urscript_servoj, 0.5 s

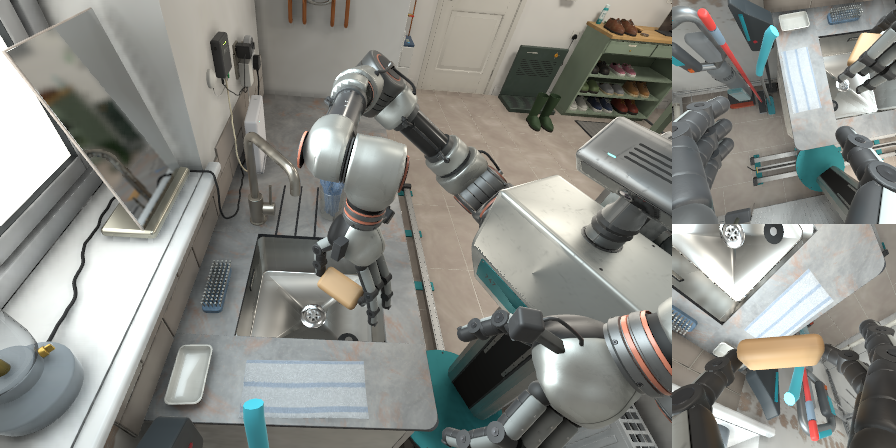R joints 133 32 -111 93 -59 84 117, 513 -122 290, 15 8 -99, -48 88 0, 74, tips 0 -49 145, 23 78 145, 0 43 147, -23 78 145. L joints 112 36 -59 98 -80 102 -59, 478 115 409, 41 -33 -85, -62 -79 0, 103, tips 0 62 145, 23 -59 147, 0 -59 147, -23 -59 147. Torso joints 665. Base. Camera 692 161 780, -33 -62 -71, -91 40 7
servoj([2.3197, 0.5533, -1.9320, 1.6164, -1.0268, 1.4724, 2.0372]) # right
rq_move(105) # right
set_thumb([0.000, -0.049, 0.145]) # right
set_index([0.023, 0.078, 0.145]) # right
set_middle([0.000, 0.043, 0.147]) # right
set_ring([-0.023, 0.078, 0.145]) # right
servoj([1.9540, 0.6209, -1.0241, 1.7068, -1.4002, 1.7812, -1.0311]) # left
rq_move(46) # left
set_thumb([0.000, 0.062, 0.145]) # left
set_index([0.023, -0.059, 0.147]) # left
set_middle([0.000, -0.059, 0.147]) # left
set_ring([-0.023, -0.059, 0.147]) # left
set_torso([0.665])
set_base([0.000, 0.000, 0.0000])

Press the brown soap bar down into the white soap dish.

servoj([2.3207, 0.5563, -1.9313, 1.6191, -1.0268, 1.4719, 2.0373]) # right
rq_move(135) # right
set_thumb([0.000, -0.034, 0.144]) # right
set_middle([0.000, 0.020, 0.143]) # right
servoj([1.9560, 0.6189, -1.0248, 1.7070, -1.4004, 1.7824, -1.0287]) # left
set_index([0.023, -0.060, 0.147]) # left
set_middle([0.000, -0.060, 0.147]) # left
set_ring([-0.023, -0.060, 0.147]) # left
